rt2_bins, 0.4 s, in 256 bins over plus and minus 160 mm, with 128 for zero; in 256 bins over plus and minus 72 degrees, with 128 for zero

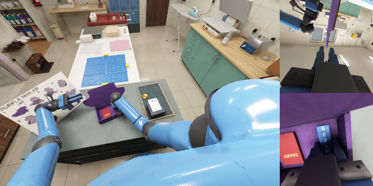R 565 -60 20, 20 1 -98, 2 -100 0, 39. L 629 157 244, 3 -100 0, 100 3 0, 16. Base. Camera 87 -49 819, 55 -24 -80, -42 -91 -1

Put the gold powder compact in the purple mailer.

0 128 128 164 128 128 128 149 128 128 128 128 128 128 211 128 128 128
